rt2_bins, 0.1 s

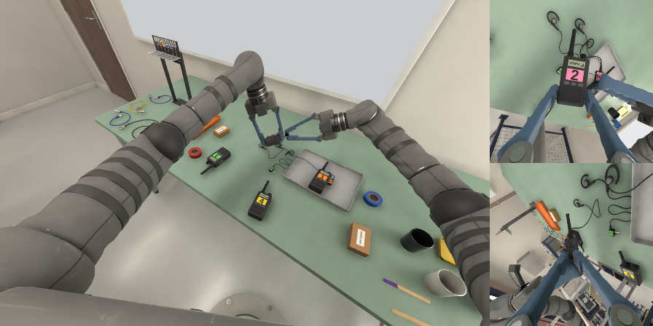R 677 -99 169, 13 87 -48, -52 -35 -78, 8. L 643 -32 173, -13 -37 -92, 9 -93 36, 54. Camera 98 9 625, 67 8 -74, 11 -99 0

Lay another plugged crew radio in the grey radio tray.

0 128 130 128 128 128 128 255 128 127 128 128 128 128 165
